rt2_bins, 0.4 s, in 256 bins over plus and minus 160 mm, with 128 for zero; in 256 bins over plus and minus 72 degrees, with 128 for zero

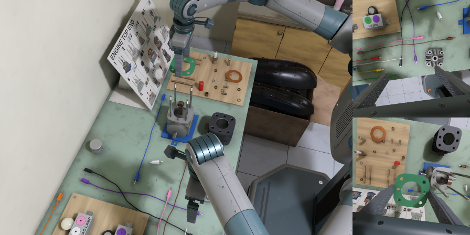R 689 -101 1044, 0 0 -100, -1 100 0, 94. L 506 378 1031, 0 0 -100, 0 -100 0, 128. Base. Camera 466 737 1924, 16 -55 -82, -96 -29 0

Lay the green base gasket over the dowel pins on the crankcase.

0 112 196 141 128 128 128 75 128 128 128 128 128 128 0 128 128 128
